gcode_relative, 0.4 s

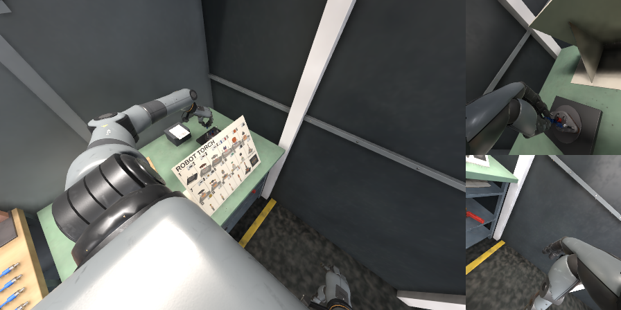R 296 -197 833, 0 1 -100, 100 0 0, 96, tips 17 -13 122, 29 106 123, 6 107 125, -18 107 121. L 542 609 952, 10 14 -98, -86 50 -2, 0, tips 16 -38 123, 24 -56 124, 6 -53 125, -13 -41 60. Base. Head 40 52. Camera 112 49 1544, 47 40 -78, 64 -77 0

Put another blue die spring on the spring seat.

T2 G91 G1 X0.0 Y0.0 Z0.0 A0.0 B0.0 C0.0 S0.3
M100 (base) 40.2 0.0 0.0
